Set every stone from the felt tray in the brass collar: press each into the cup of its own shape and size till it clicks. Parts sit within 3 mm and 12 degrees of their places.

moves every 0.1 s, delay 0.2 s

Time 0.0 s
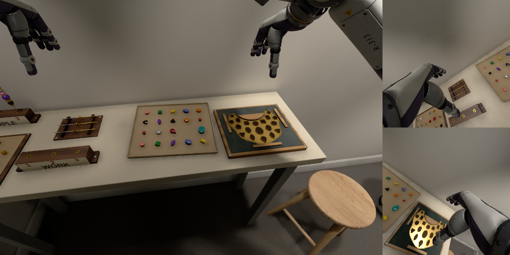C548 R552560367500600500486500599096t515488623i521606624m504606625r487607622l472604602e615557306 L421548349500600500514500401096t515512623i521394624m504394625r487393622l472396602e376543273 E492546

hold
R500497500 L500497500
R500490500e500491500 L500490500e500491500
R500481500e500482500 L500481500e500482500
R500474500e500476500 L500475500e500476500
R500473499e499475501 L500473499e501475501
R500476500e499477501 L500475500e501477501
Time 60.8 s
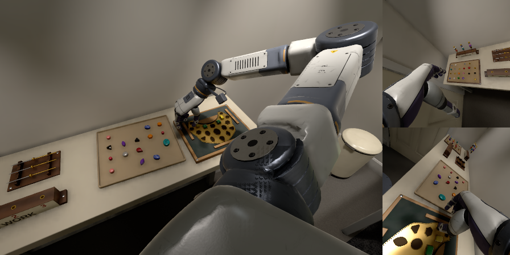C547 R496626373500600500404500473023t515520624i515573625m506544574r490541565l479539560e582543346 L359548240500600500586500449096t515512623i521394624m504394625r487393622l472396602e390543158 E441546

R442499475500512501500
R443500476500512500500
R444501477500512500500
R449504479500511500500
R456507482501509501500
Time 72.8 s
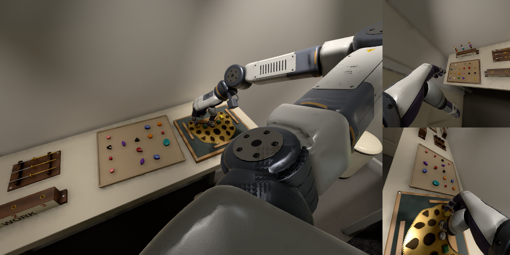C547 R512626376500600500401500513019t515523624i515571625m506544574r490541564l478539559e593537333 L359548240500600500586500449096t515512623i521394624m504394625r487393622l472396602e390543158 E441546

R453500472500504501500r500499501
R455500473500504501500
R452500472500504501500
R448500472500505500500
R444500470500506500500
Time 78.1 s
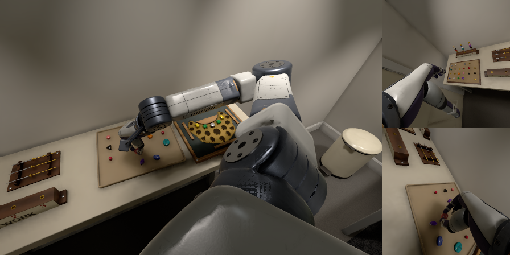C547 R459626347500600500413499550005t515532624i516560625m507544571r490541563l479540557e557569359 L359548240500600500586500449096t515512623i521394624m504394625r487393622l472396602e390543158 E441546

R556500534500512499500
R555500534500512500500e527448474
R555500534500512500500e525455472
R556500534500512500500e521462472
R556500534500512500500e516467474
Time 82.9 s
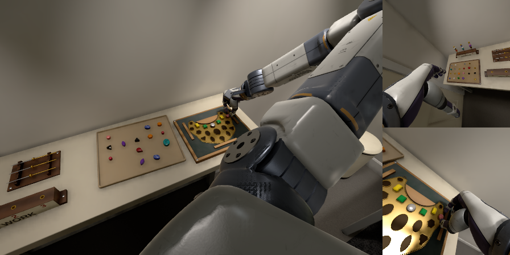C547 R543629397500600500457500590008t515530624i515563626m507544574r490540566l479539560e587520332 L359548240500600500586500449096t515512623i521394624m504394625r487393622l472396602e390543158 E441546

Ri501495500
Rt500504500i501494500
Rt500504500i500494500
Rt500504500
R500503500t500504500
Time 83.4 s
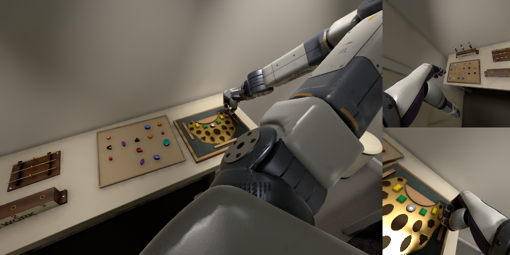C547 R543629397500600500457500590000t515536624i516555626m507544574r490540566l479539560e587520332 L359548240500600500586500449096t515512623i521394624m504394625r487393622l472396602e390543158 E441546

R500508500t500504500i500499500
R500512500t500503499i500496499
R500514500t500505498i501495498m500500497r500500498l500500498
R501516500t501510496i502490496r500500497l500500497
Rt501508497m500500497
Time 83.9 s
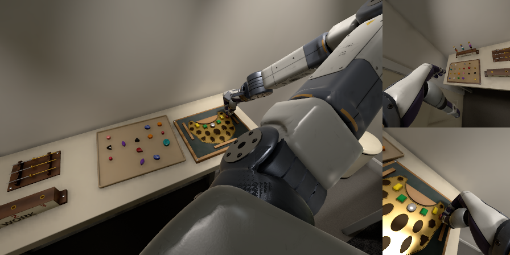C547 R543631398499600500457499590000t515539625i517551626m507544574r490540566l479539560e588522333 L359548240500600500586500449096t515512623i521394624m504394625r487393622l472396602e390543158 E441546

Rm500500497r500500497l500500498
R501514499m500500497l500501498
Ri501494498r500501498
R501512498t501507498i501495498
R501505499t500502500i500498500m500500501r500500501l500500501
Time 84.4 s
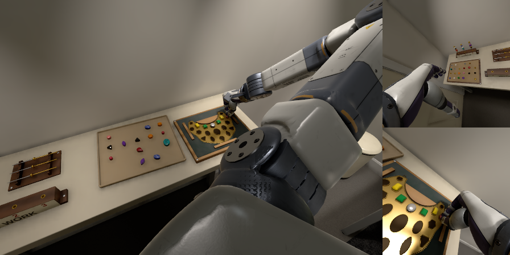C547 R543631399499600501458498591000t515537624i517548624m507544569r490540562l479540556e589524333 L359548241500600500586500449096t515512623i521394624m504394625r487393622l472396602e390543159 E441546

R499497499t500498500i500501500l500499501
R492490496499497500500t500496500i500503501
R482486493500494500500t500495500i499505502
R469487490500490500500t500485500i497521501m500500502r500500502l500500502
R458492487500486500500t500489500i498517501m500500504
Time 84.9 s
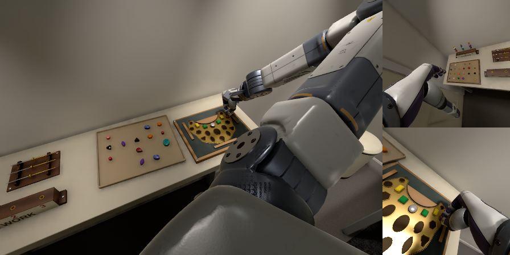C547 R541629396500600500455500589000t515534624i518549625m507544569r491541562l478539556e587520332 L359548240500600500586500449096t515512623i521394624m504394625r487393622l472396602e390543157 E441546

R448497485500483500500t501494500i499515500
R442500483500481500500r500500502l501500502
R439501482500480500500m499500501
R438500481500479500500i500501499
R438500481500479500500
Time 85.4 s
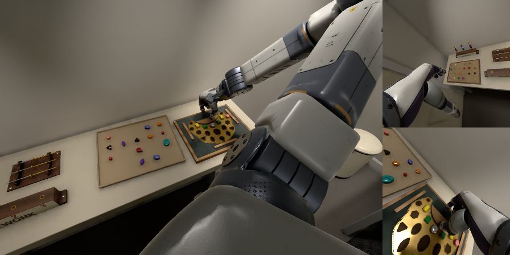C547 R517626389500600500433500574017t515524625i515569626m507544573r491540565l479539559e580518338 L359548240500600500586500449096t515512623i521394624m504394625r487393622l472396602e390543158 E441546

R439501482500480500500
R445504484500482501500
R451507486499484501500
R462509488499487501500
R470508491500490501500
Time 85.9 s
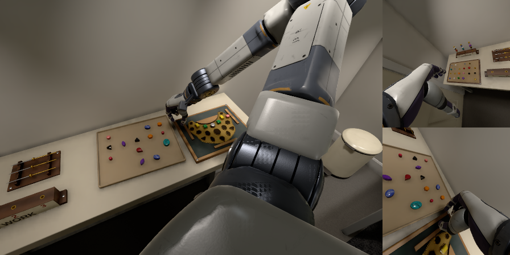C547 R487627380500600500412500547017t515524625i516569625m506544574r491540566l479539560e564519350 L359548240500600500586500449096t515512623i521394624m504394625r487393622l472396602e390543158 E441546

R479507494500493501500
R486506497500495500500
R492505498
R496504499
hold
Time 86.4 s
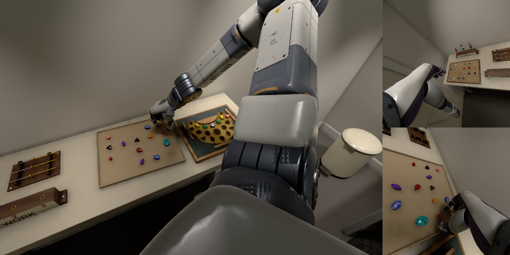C547 R475631377500600500406501534017t515524625i516569625m506544574r491540566l479539560e552522356 L359548240500600500586500449096t515512623i521394624m504394625r487393622l472396602e390543158 E441546

hold
R500500500
hold
hold
hold
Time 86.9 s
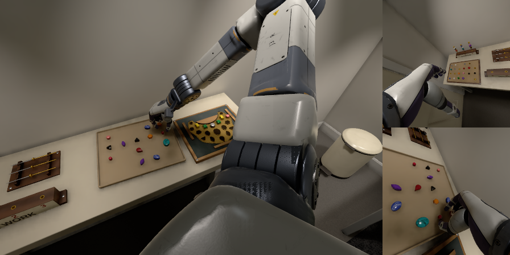C547 R474632377500600500406500534017t515524625i516569625m506544574r491540566l479539560e551523357 L359548240500600500586500449096t515512623i521394624m504394625r487393622l472396602e390543158 E441546

R500507500t500511500i500490501e502510503
R500514500e505517505
R500515500t500506500i500492500e505518505
R500511500t500502499i500495499e504513503
Rt500502499e503506501
R500502500t500502500
